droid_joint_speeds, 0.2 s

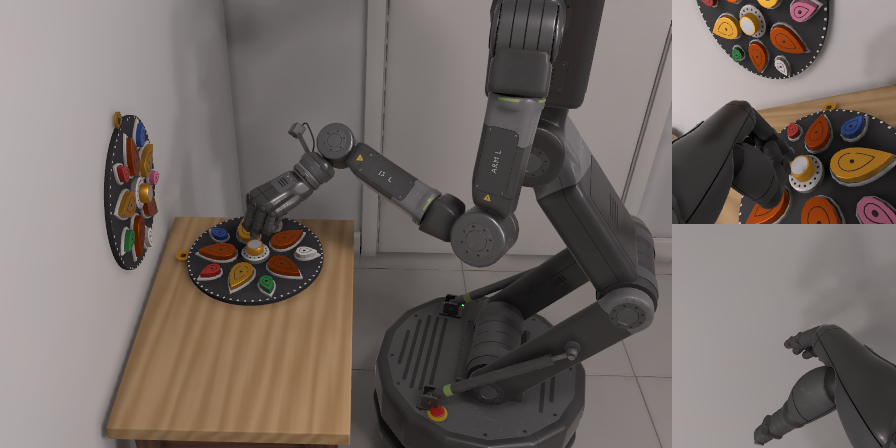R joints 87 36 -64 118 -158 73 -37, 549 -41 1312, 62 76 -19, 78 -61 11, 96, tips 15 -12 123, 21 106 124, 4 106 125, -13 107 122, -28 104 102. L joints 0 19 -13 113 -31 -80 69, 438 335 823, 29 19 -94, -60 -73 -33, 0, tips 21 -44 80, 17 -48 125, 6 -44 74, -10 -40 66, -22 -39 59. Torso joints 334. Base. Camera 0 1349 1685, 21 -76 -61, -96 -27 0

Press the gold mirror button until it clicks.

[-0.01, 0.00, 0.00, 0.00, -0.01, 0.00, 0.00, 0.00, 0.000, 0.000, 0.000, 0.000, 0.000, 0.000, 0.000, 0.000, 0.000, 0.000, 0.000, 0.000, 0.000, 0.000, 0.000, 0.01, 0.06, -0.05, 0.01, 0.04, -0.04, 0.05, 1.00, 0.000, 0.000, 0.000, 0.000, 0.000, 0.000, 0.000, 0.000, 0.000, 0.000, 0.000, 0.000, 0.000, 0.000, 0.000, 0.003, 0.000, 0.000, 0.00]
